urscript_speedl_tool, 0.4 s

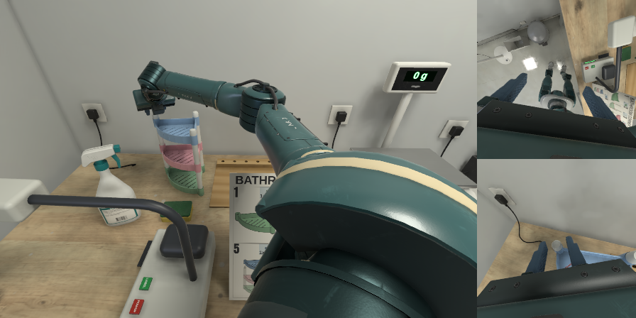R -285 286 711, -34 66 67, 89 1 45, 37. L -374 52 17, 0 100 0, 52 0 85, 110. Base. Head -58 34. Camera 568, 0 57 82, 100 0 0

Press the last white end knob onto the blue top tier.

speedl(in_tool([-0.041, -0.013, -0.188, 0.00, 0.00, 0.00]), a=5) # right
rq_move(168) # right
speedl(in_tool([0.000, 0.000, 0.000, 0.00, 0.00, 0.00]), a=5) # left
rq_move(0) # left
set_base([0.000, 0.000, 0.000])
set_head([0.00, 0.00])
